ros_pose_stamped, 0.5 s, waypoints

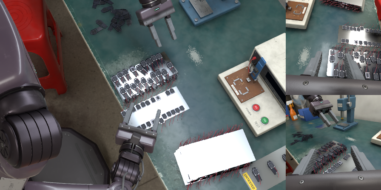R 381 -123 146, 67 72 -17, 73 -68 0, 70. L 560 72 127, 3 -75 -66, -100 -3 0, 45. Camera 124 -583 1437, 20 36 -91, 89 -46 1
right_pose: {position: {x: 0.3813, y: -0.1234, z: 0.1455}, orientation: {x: -0.702, y: -0.305, z: -0.589, w: 0.257}}
right_gripper: {position: 0.0704}
left_pose: {position: {x: 0.5599, y: 0.0717, z: 0.1268}, orientation: {x: 0.656, y: -0.634, z: 0.295, w: 0.285}}
left_gripper: {position: 0.0453}

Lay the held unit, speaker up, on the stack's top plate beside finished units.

finished: true
